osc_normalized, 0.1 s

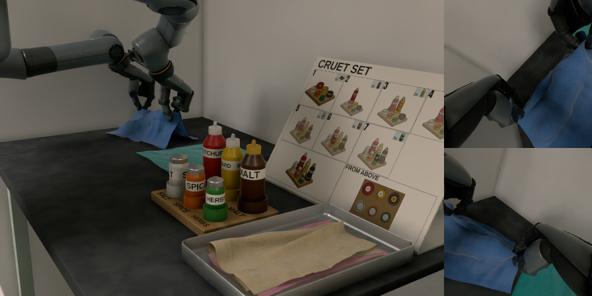R 668 4 76, -2 15 -99, 97 -25 -6, 0, tips 16 41 121, 24 54 122, 6 45 63, -14 43 56. L 728 176 77, 10 13 -99, -92 38 -4, 0, tips 16 -39 122, 24 -54 123, 6 -45 63, -14 -43 56. Base. Camera -365 -905 390, 78 56 -28, 58 -81 1

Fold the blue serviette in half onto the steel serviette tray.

[-0.003, 0.001, 0.006, -0.002, -0.009, 0.000, 1.00, 0.000, 0.000, 0.000, 0.000, 0.000, 0.000, 0.000, 0.000, 0.000, 0.000, 0.000, 0.000, 0.001, 0.000, 0.006, 0.000, 0.000, 0.000, 1.00, 0.000, 0.000, 0.000, 0.000, 0.000, 0.000, 0.000, 0.000, 0.000, 0.000, 0.000, 0.000, 0.000, 0.000, 0.000]
